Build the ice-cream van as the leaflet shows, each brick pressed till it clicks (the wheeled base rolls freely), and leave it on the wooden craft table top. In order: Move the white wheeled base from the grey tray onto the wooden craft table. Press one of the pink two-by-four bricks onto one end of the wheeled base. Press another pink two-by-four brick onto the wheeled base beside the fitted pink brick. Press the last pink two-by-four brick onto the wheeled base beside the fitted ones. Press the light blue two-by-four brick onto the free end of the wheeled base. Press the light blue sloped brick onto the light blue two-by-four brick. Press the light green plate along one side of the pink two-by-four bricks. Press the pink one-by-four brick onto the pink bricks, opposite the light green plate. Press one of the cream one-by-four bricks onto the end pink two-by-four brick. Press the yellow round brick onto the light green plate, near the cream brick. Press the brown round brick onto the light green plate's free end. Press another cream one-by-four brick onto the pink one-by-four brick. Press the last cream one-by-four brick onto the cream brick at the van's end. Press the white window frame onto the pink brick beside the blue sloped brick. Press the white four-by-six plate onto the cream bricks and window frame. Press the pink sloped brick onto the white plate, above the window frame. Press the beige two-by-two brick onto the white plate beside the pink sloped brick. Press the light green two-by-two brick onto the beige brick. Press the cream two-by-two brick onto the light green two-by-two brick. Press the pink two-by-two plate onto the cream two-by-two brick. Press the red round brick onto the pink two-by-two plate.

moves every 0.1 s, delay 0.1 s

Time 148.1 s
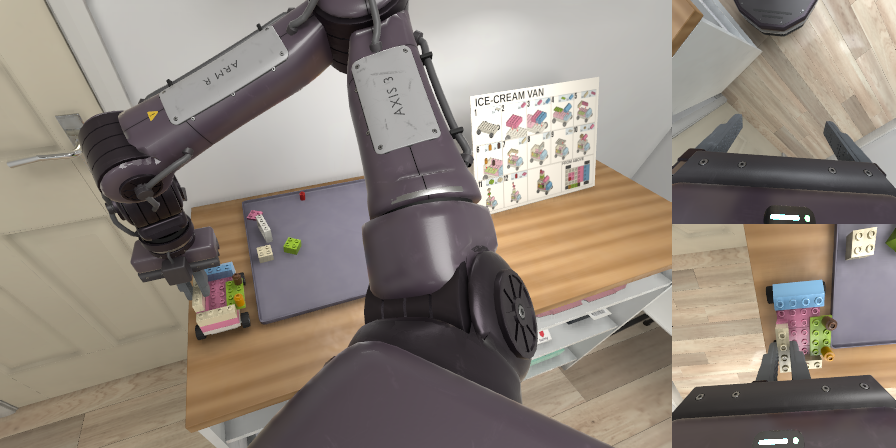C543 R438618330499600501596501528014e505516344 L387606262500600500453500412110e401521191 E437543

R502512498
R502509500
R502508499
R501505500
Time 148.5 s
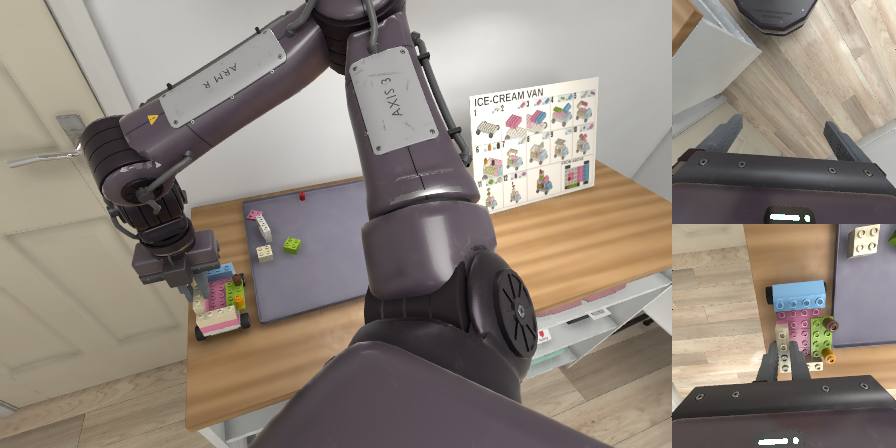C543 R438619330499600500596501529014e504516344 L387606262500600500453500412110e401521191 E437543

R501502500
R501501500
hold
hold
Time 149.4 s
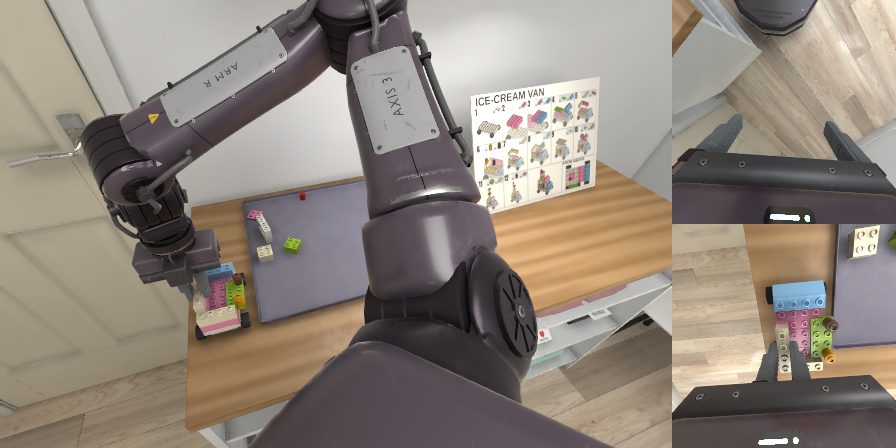C543 R438619329499600500596501529014e505516344 L387606262500600500453500412110e401521190 E437543

hold
R501501498500500500500
hold
hold
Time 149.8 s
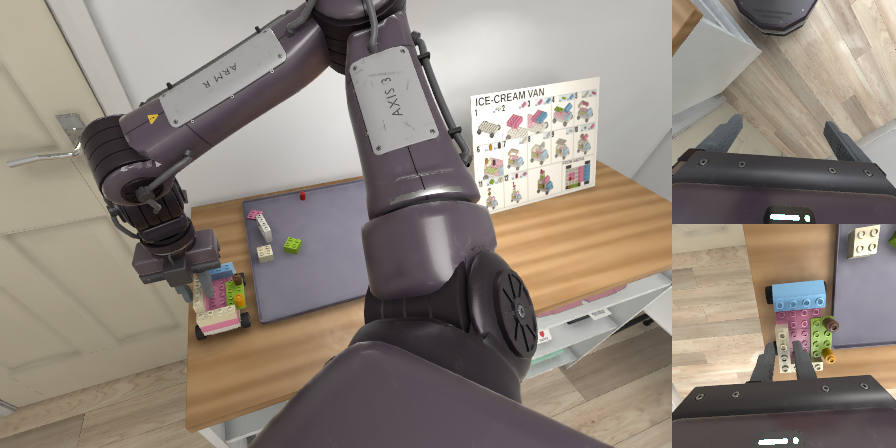C543 R438619329500600500596500529024e505516344 L387606262500600500453500412110e401521190 E437543

R501498499
R501490499
R502480500500500500504
R509475508500497500500
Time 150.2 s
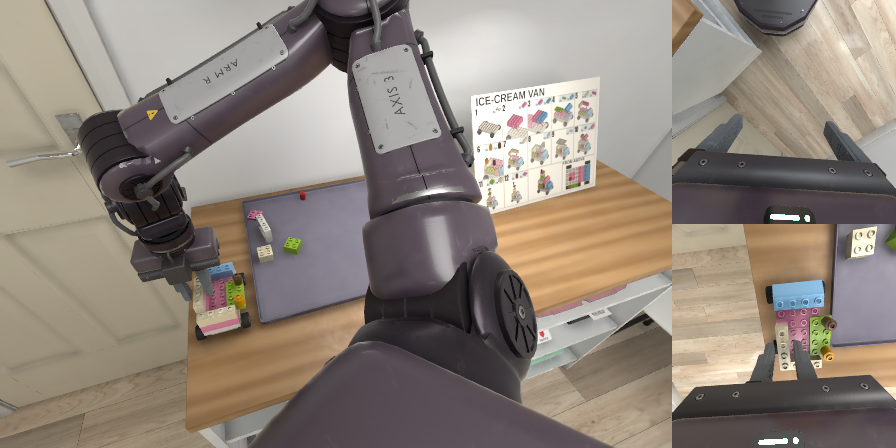C543 R439616329500600500596500529024e506516343 L387606262500600500453500412110e402521190 E437543

R519476518500493500500
R528483528500490500500e532503505
R535491535500488500500e536509507
R538497538500486499500e535506503
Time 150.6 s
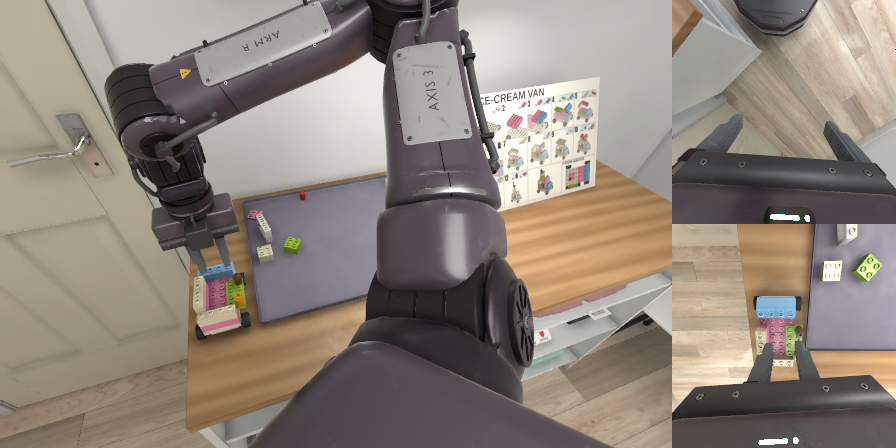C543 R448607339500600500592501540028e518514344 L387606262500600500453500412110e401521190 E437543

R538499537501486499500e532500498
R537499537501486500500e528495493
R537499537501486500500e526496492
R538500538501486500500
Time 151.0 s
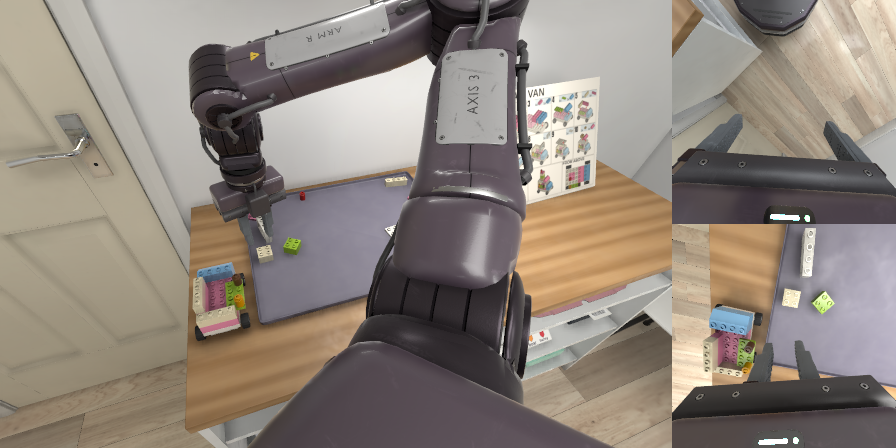C543 R464607356500600499581501559028e534516343 L387606262500600500453500412110e401521190 E437543

R539501538500486499500
R538501538500486499500
R538501538501486500500
R538502537501486500500
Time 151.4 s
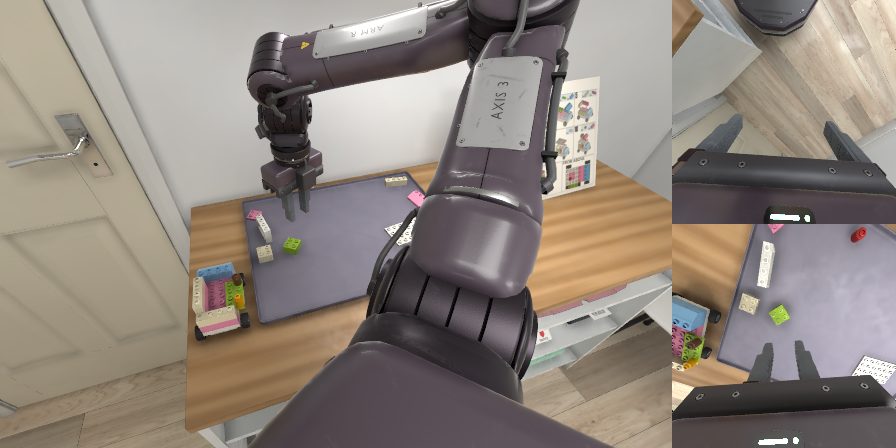C543 R483608375499600499564501576028e547518340 L387606262500600500453500412110e401521190 E437543

R538502537501485499500
R537502538501485499500
R537503537501486500500
R538504537501486500500
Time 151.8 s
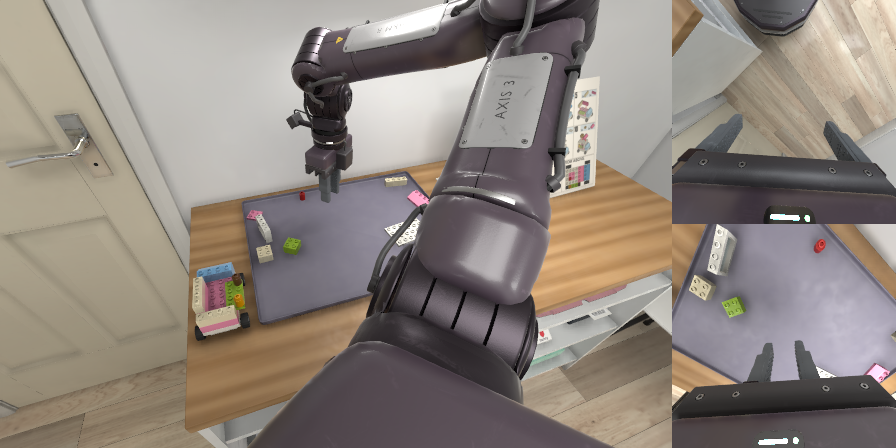C543 R498610390500600499548501588028e548516339 L387606262500600500453500412110e401521190 E437543

R537504537501486500500
R537505536501486500500
R537506536500486500500
R537507537500486500500
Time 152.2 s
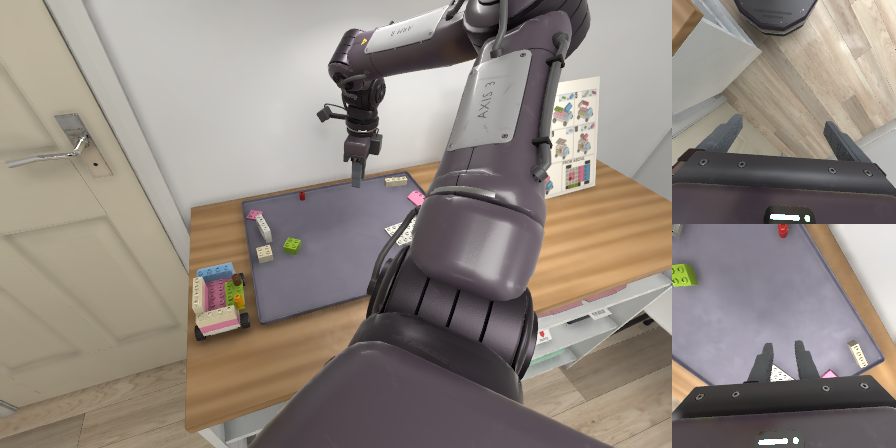C543 R515612407500600499529501596028e545517340 L387606262500600500453500412110e401521190 E437543

R536508537501485500500
R536510536501485500500
R536512535501486500500
R534515533501486500500
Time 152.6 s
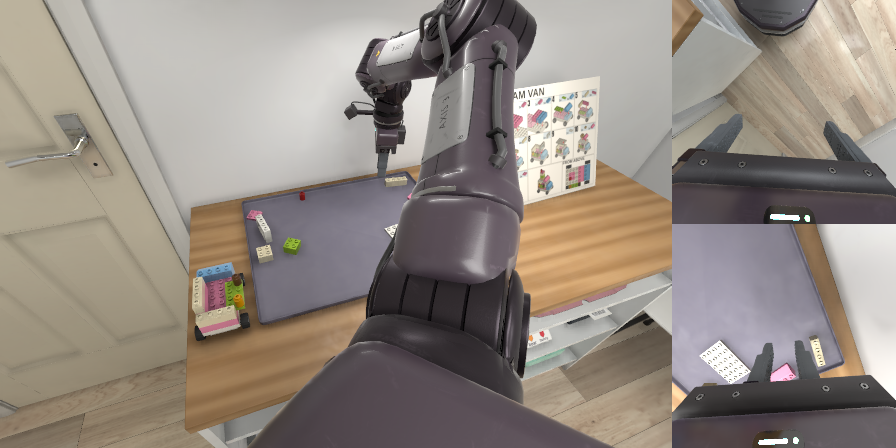C543 R531617424500600499506501600028e537523346 L387606262500600500453500412110e401521190 E437543

R530517531501487500500
R522517521501488500500
R513516510501490500500
R505509503501495500500
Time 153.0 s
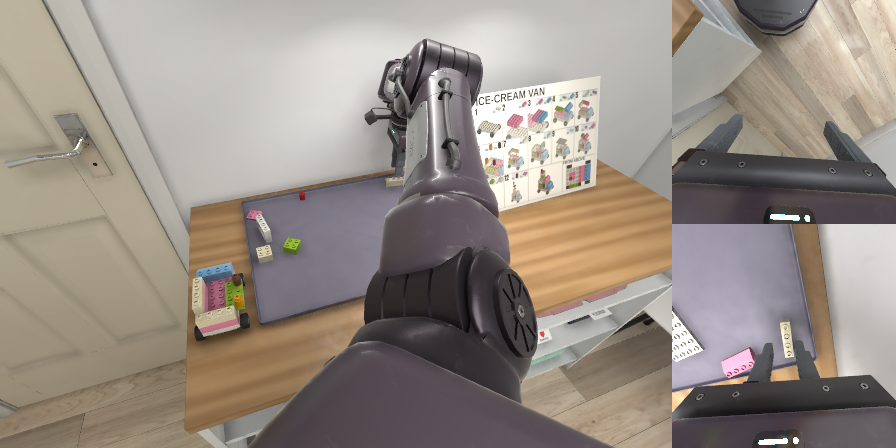C543 R543625435500600499486501599028e531537352 L387606262500600500453500412110e401521189 E437543

R501502499
hold
hold
hold
hold
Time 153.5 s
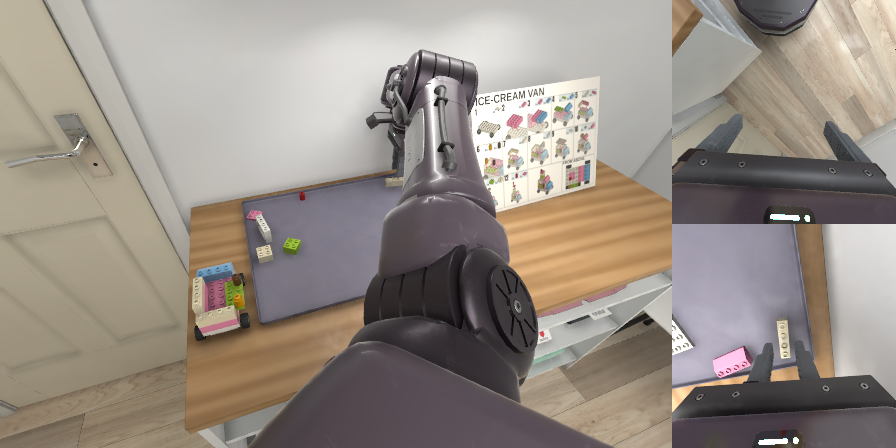C543 R543626436500600500484500599028e531540354 L387606262500600500453500412110e401521190 E437543

hold
hold
R501498497
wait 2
R500503497
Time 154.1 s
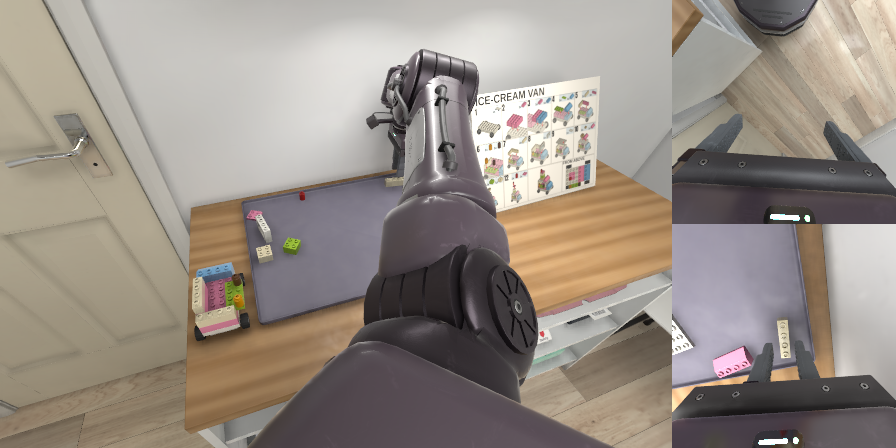C543 R543626436500600500484500599028e531540353 L387606262500600500453500412110e401521190 E437543

R500509497
R500514498
R500516499
R501513498
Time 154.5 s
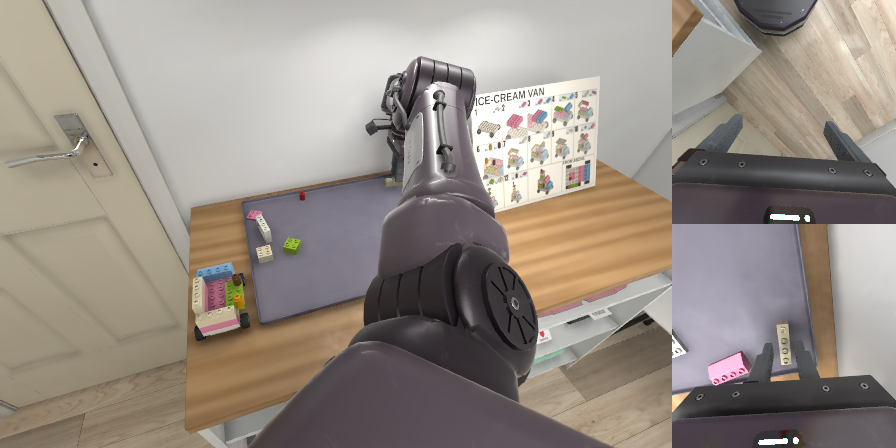C543 R543632436500600500484500599028e531542354 L387606262500600500453500412110e401521190 E437543

R501507497
R500502497
hold
R500499498
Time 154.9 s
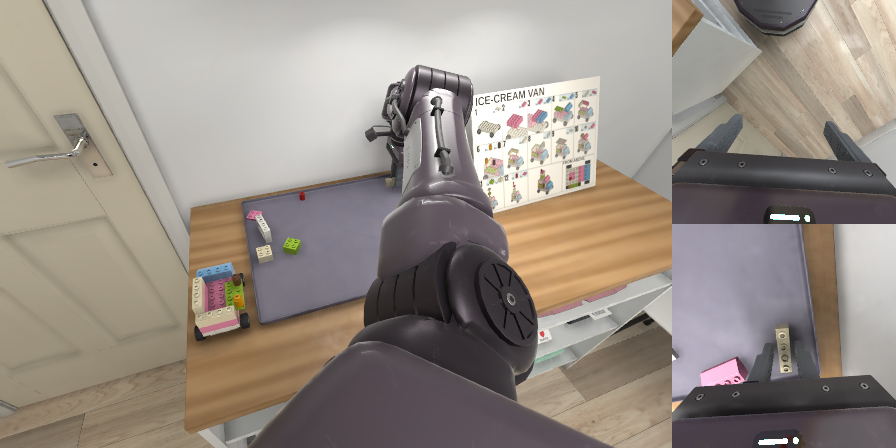C543 R543635436500600500484500599028e531545354 L387606262500600500453500412110e401521190 E437543

R500499498500499500472
hold
hold
hold
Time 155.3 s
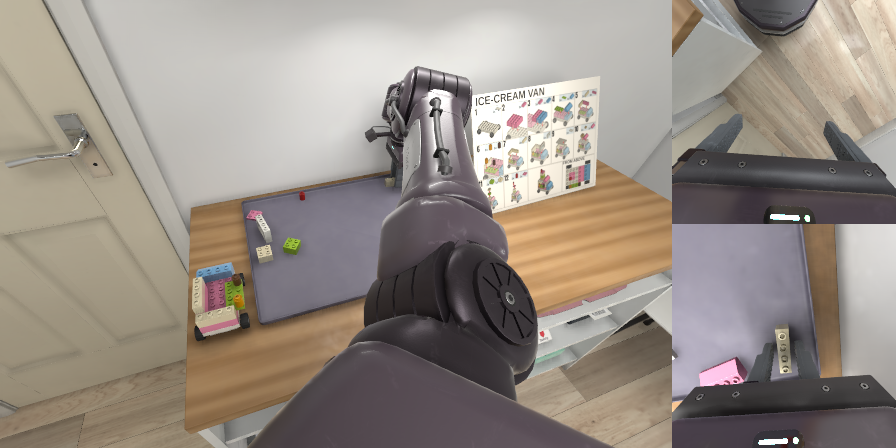C543 R543635436500600500483500599028e531545354 L387606262500600500453500412110e401521190 E437543

hold
hold
R500497497
R498489495
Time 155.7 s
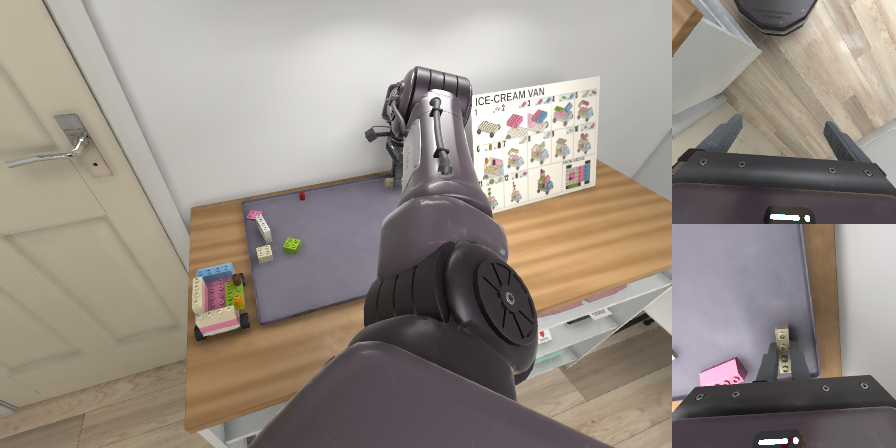C543 R543635436500600500483500599014e531545354 L387606262500600500453500412110e401521190 E437543

R495480492
R487475484
R480474476500499500500
R474475469
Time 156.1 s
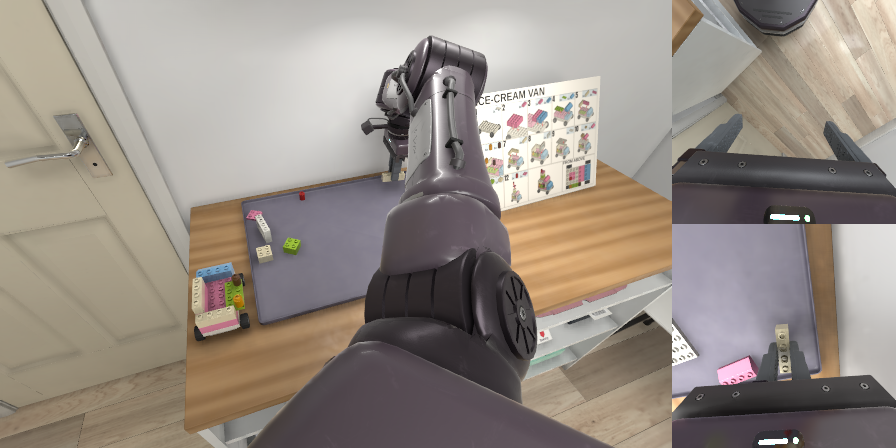C543 R538626431500600500483500598014e533532351 L387606262500600500453500412110e401521189 E437543

R470478464500499500500
R467482461500498500500
R467485460
R466487460499499500500e510483486
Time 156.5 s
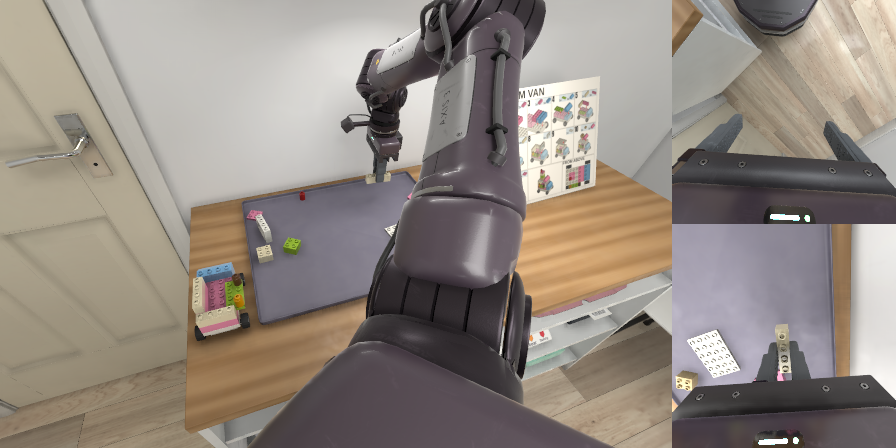C543 R525619417500600501481499598014e537519344 L387606262500600500453500412110e401521190 E437543

R466489460e510488488
R466490460499499500500e507488489
R467490460500499500500
R467492460500499500500
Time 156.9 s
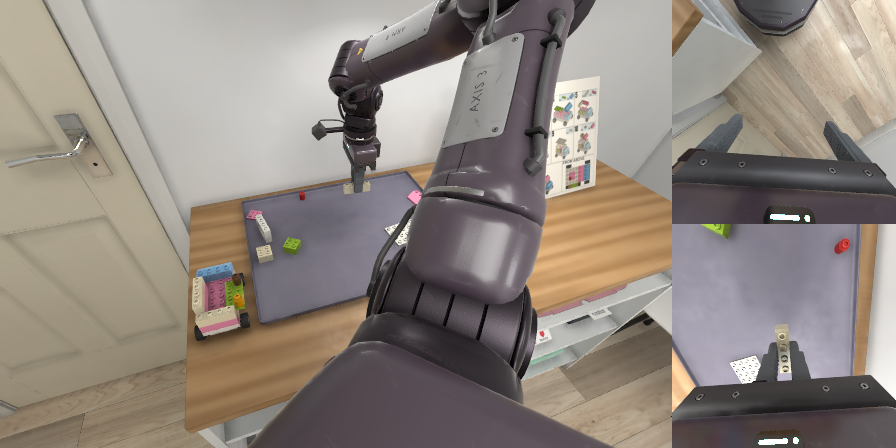C543 R510614400501600500479500598014e542512337 L387606262500600500453500412110e401521190 E437543

R467493459500498501500
R467493459
R468493459499499500500
R468495458499499500500
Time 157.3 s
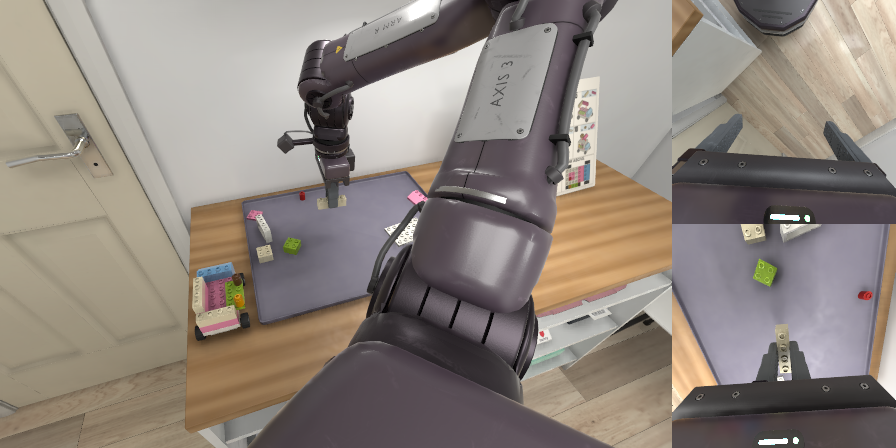C543 R493611380501600500477500597014e544507333 L387606262500600500453500412110e401521190 E437543

R468495458
R468495458500499500500
R468496458
R469497458499499501500
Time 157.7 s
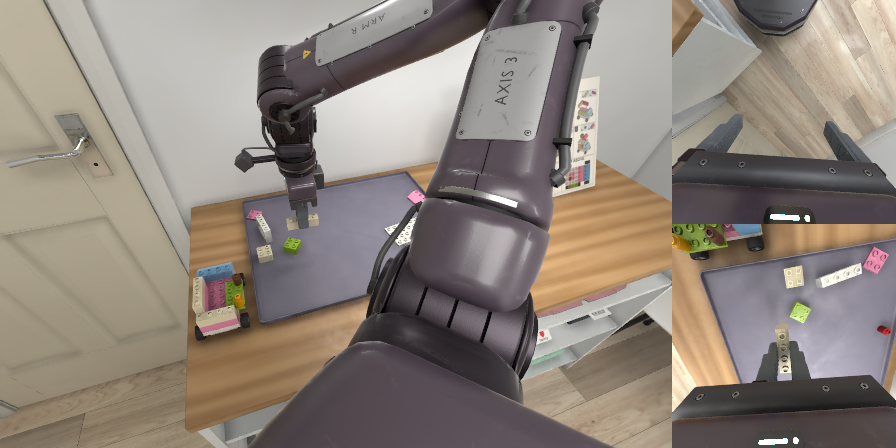C543 R480610364501600501476500597014e542507333 L387606262500600500453500412110e401521190 E437543

R469497457499498501500
R469497457
R470498457500499500500e473499506
R470499457500499500500e471503508
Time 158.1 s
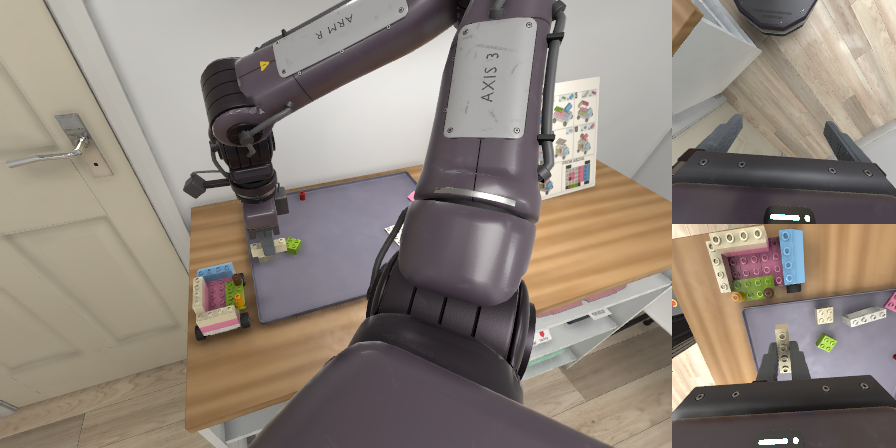C543 R466609346501600500474500597014e535506335 L387606262500600500453500412110e401521190 E437543

R469500457e468504508
R471501459499498501500e467505507
R474502461e467508508
R480503470e471511508
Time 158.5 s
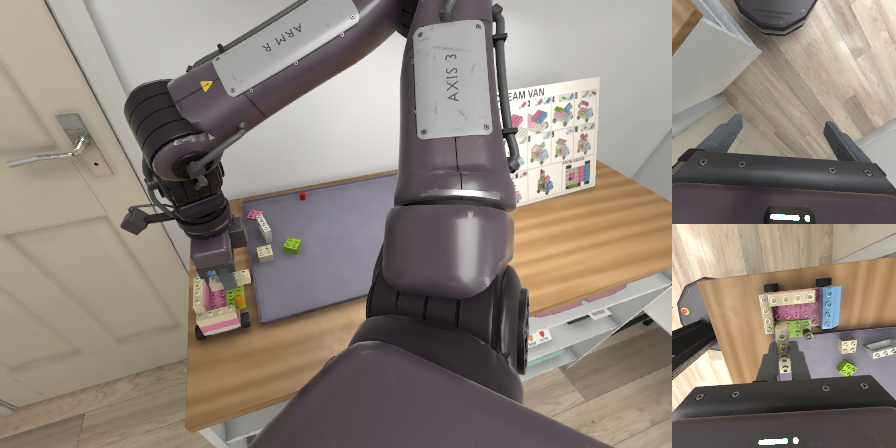C543 R453609328501600500472500596014e522507338 L387606262500600500453500412110e401521190 E437543

R487504480500499500500e478511507
R494503490e487508504
R498501496
R500499499500500501500
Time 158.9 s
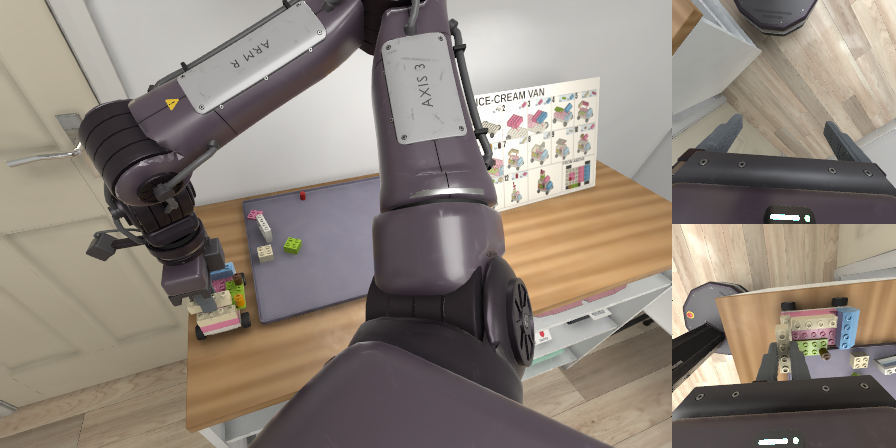C543 R447611320501600500471500596014e513511341 L387606262500600500453500412110e402521190 E437543

hold
hold
R500504501
R500509502
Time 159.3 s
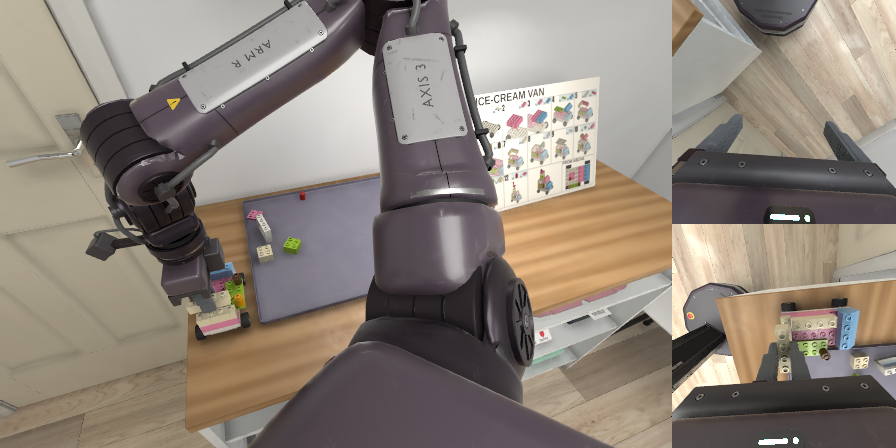C543 R447611321500600500471500596014e513511342 L387606262500600500453500412110e401521190 E437543

R501510502
R501508500
R500506500
R500505500
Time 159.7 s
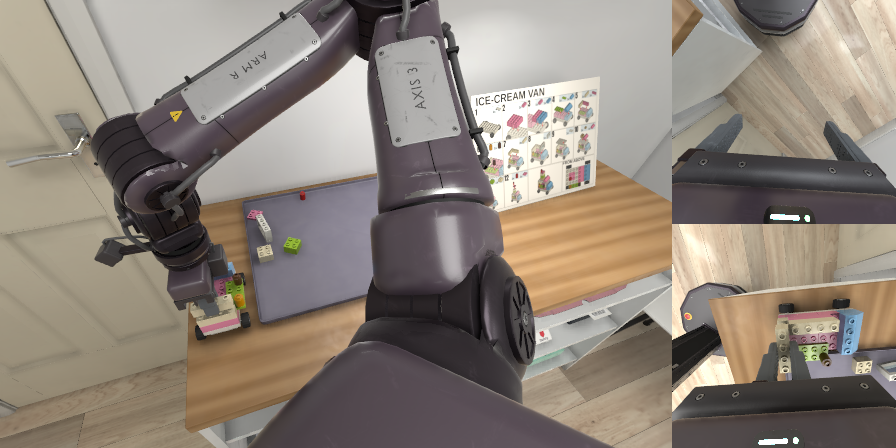C543 R447616321500600500471500596014e512513342 L387606262500600500453500412110e401521190 E437543

R500504501
R500504501
R500503501
R500502500
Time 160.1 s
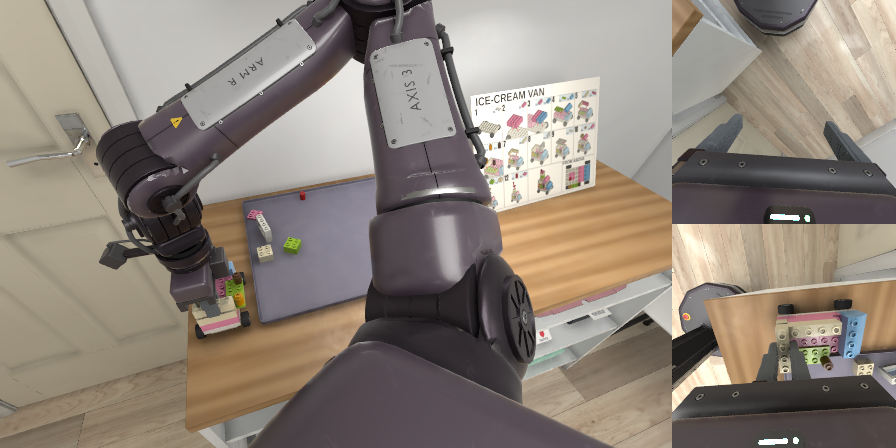C543 R447618322500600500471500596014e511513343 L387606262500600500453500412110e401521190 E437543

R501502499
R501503499
hold
hold
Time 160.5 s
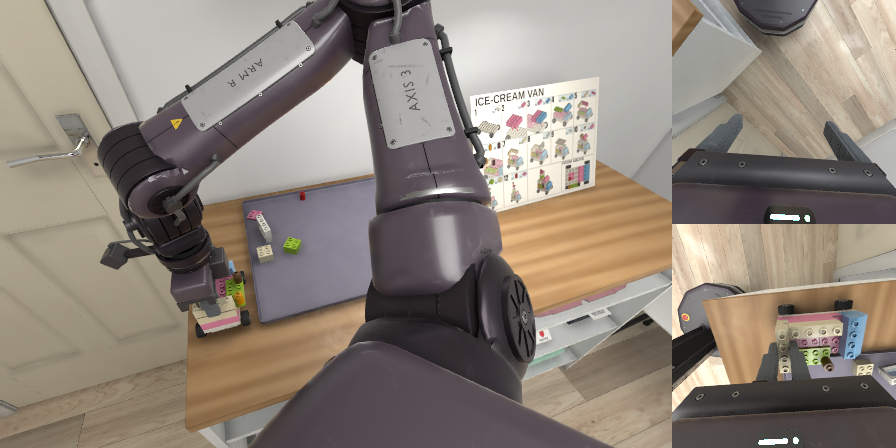C543 R446618323500600500471500596014e510514343 L387606262500600500453500412110e401521191 E437543

hold
hold
hold
R501505499
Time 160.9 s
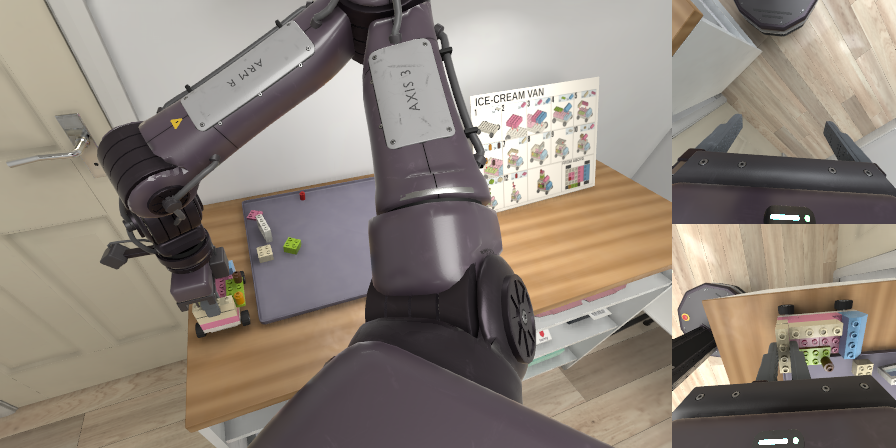C543 R446618323500600500471500596014e510514343 L387606262500600500453500412110e401521191 E437543

R502507498
R502508498
R502508498
R502509498
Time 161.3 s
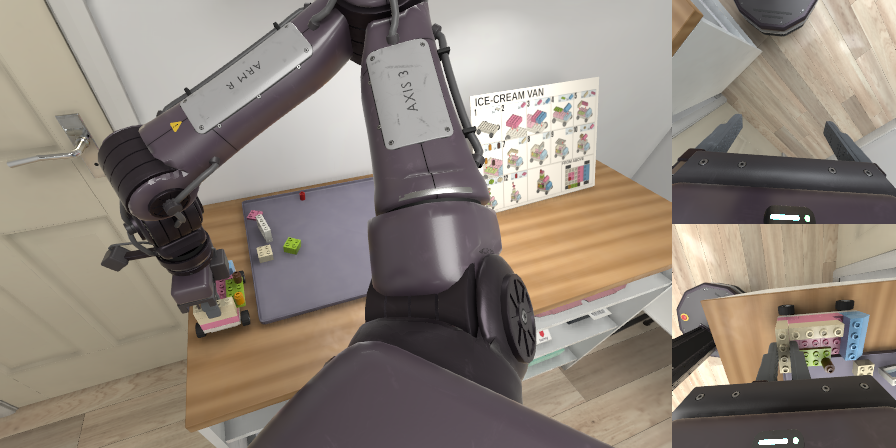C543 R446619323500600501471499596014e510514343 L387606262500600500453500412110e401521191 E437543

R502508499
R501505500
R501502500
R501501499
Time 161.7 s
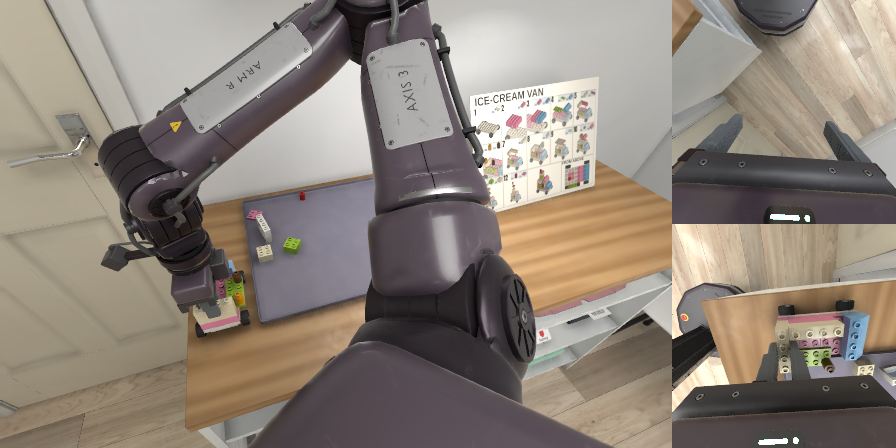C543 R446619323500600500471500596014e510514343 L387606262500600500453500412110e401521191 E437543

hold
hold
hold
hold
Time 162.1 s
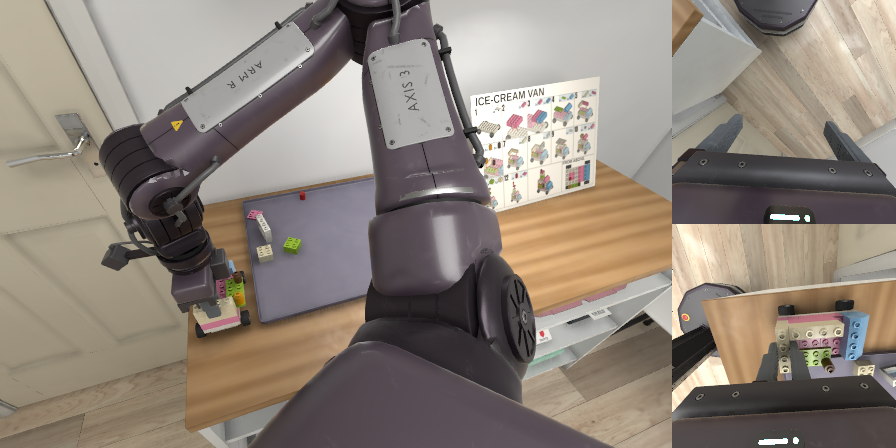C543 R447619323500600500471500596014e510514343 L387606262500600500453500412110e401521191 E437543

R501501499500500500510
hold
hold
hold
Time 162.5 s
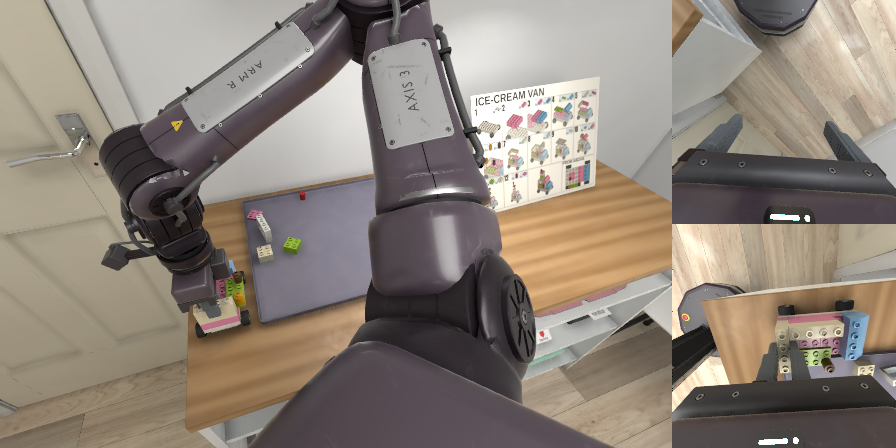C543 R447619323500600500471500596014e510514343 L387606262500600500453500412110e401521191 E437543

hold
hold
R501497499
R501490499
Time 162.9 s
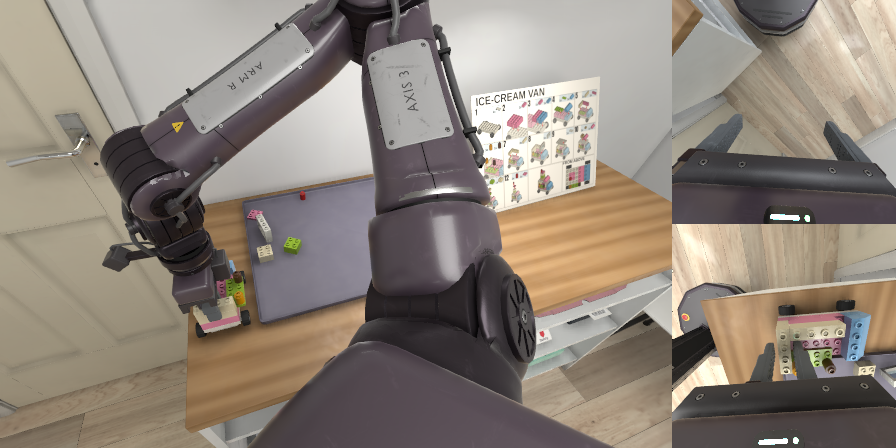C543 R447619323500600500471500596024e510514343 L387606262500600500453500412110e401521190 E437543

R501482500500501500500
R502476507500506500500
R503476516500512500504
R504482524500516500500
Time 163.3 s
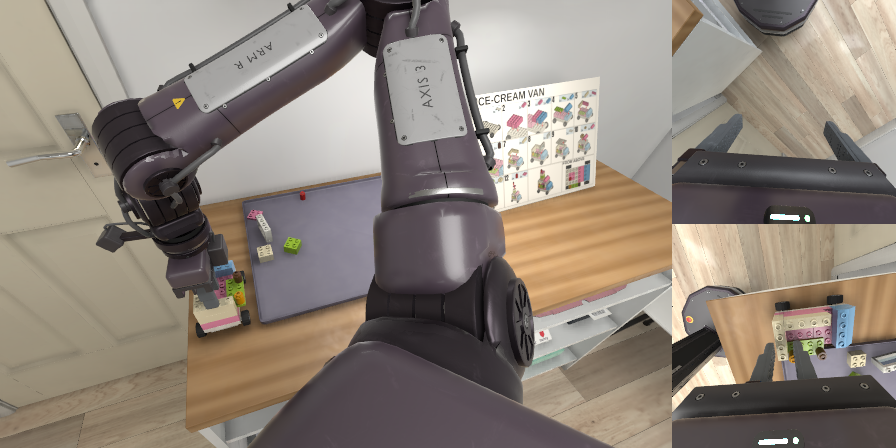C543 R447611325500600500477500597024e514512342 L387606262500600500453500412110e401521190 E437543

R504489529500518500500e509505504
R505494531500519500500e508507505
R505497532501519499500e505506504
R505498532501519499500
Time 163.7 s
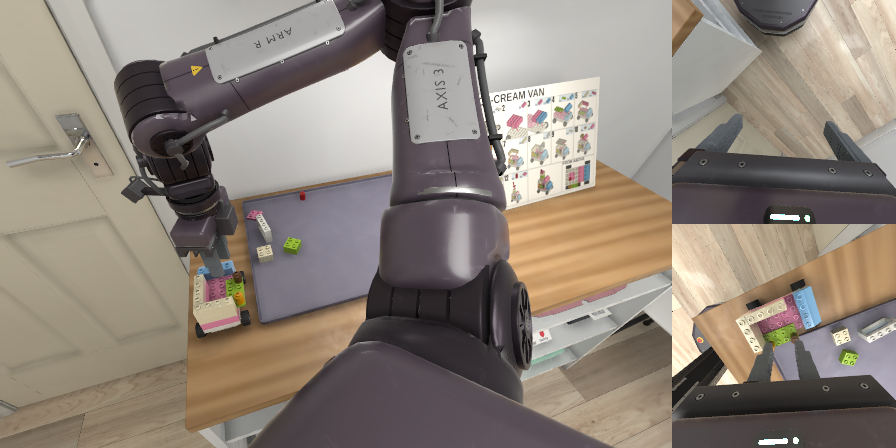C543 R449607338500600499505501600028e520514343 L387606262500600500453500412110e401521190 E437543

R505499532500518500500
R505500532501518500500
R505502532501518500500
R505503531500519500500
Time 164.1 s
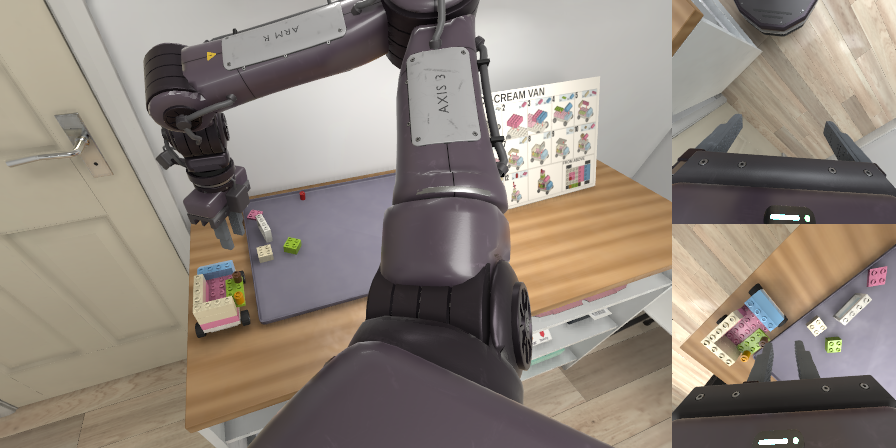C543 R451607353500600500533500594028e523516345 L387606262500600500453500412110e401521190 E437543

R505504531500519500500e495499500
R505506531501518500500e493498500
R505506531501518500500
R505509530501519500500
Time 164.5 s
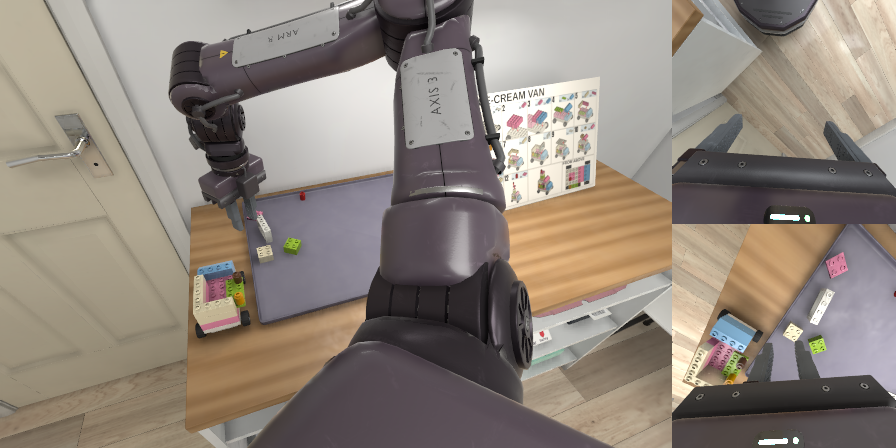C543 R454610370500600499562500578028e522518346 L387606262500600500453500412110e401521190 E437543

R504511529501518500500
R505514528500518500500
R504517524500518500500
R503518516501516500500
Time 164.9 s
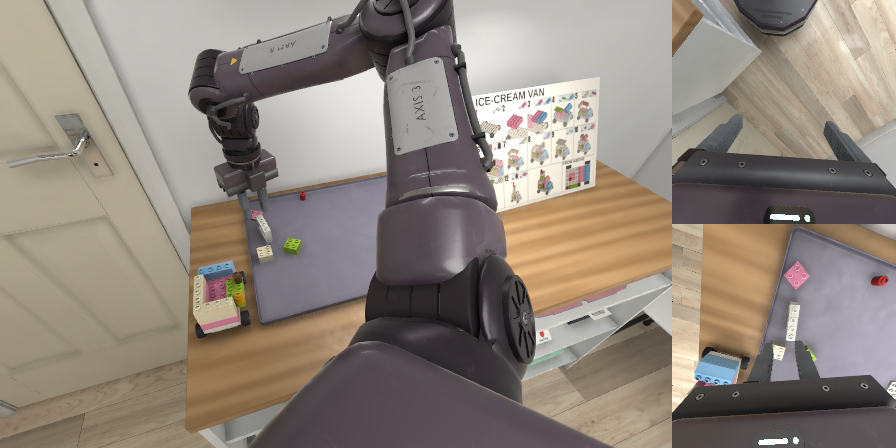C543 R455616381500600499580500561028e519521348 L387606262500600500453500412110e401521190 E437543

R502516508501512500500
R502509503501507500500
hold
hold
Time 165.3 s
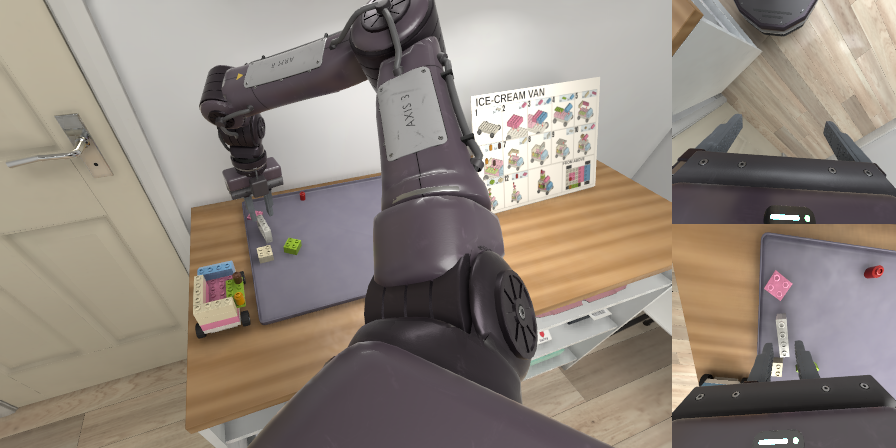C543 R456622385501600500588500548028e517525349 L387606262500600500453500412110e401521190 E437543

hold
R500499498
R500502499
R499506500
R499511500
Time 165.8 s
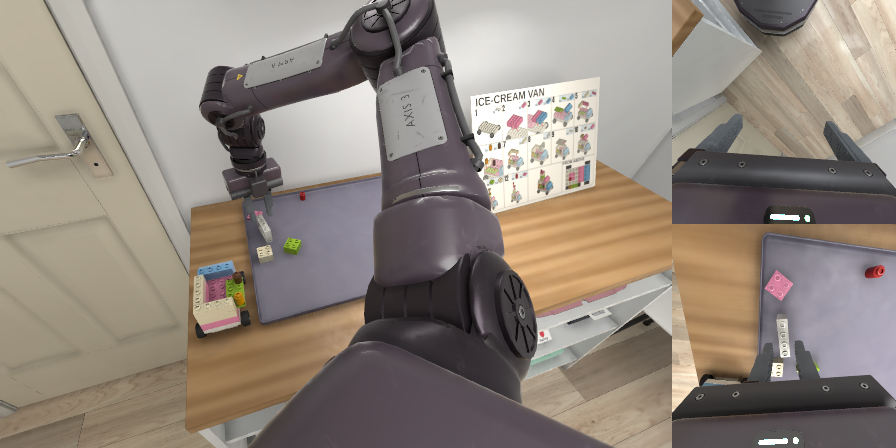C543 R456622385500600500588500548028e517525350 L387606262500600500453500412110e401521190 E437543

R500516500
R501515499
R501509498
R500503498
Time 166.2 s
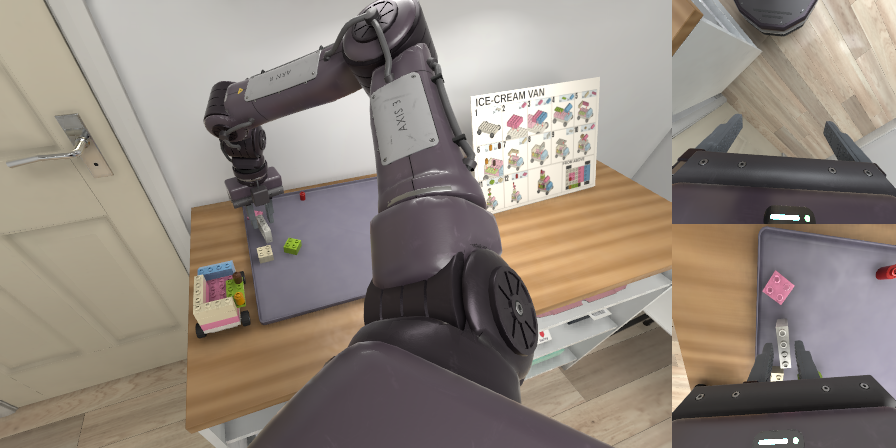C543 R456629385501600500588500548028e515528351 L387606262500600500453500412110e401521190 E437543

R501501499
R501500499
hold
R501499499500500500472
